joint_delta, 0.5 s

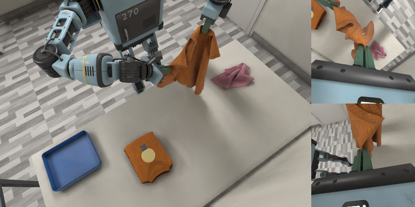R joints 103 44 -88 94 -48 59 -54, 480 -83 367, -7 78 -63, 100 8 -2, 2. L joints 129 13 -95 60 122 -106 -100, 497 76 509, -11 -7 -99, -48 87 -1, 3. Torso joints 506. Base. Camera 867 -329 999, -40 17 -90, 52 85 -7

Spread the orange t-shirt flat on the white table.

R589482475481459584576498 L505527482521527533664497 B500500500
